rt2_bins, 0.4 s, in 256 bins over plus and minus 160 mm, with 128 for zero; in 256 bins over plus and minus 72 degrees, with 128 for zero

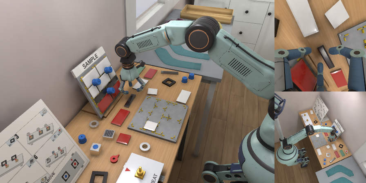R 597 -96 43, -6 -10 -99, -57 82 -5, 51, tips 0 -34 137, 29 16 135, -28 17 135. Base. Camera 213 735 732, 31 -73 -61, -92 -39 -1

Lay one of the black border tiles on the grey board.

0 124 130 128 136 124 83 187 128 131 128 126 127 128 130 127 128 128 128 128
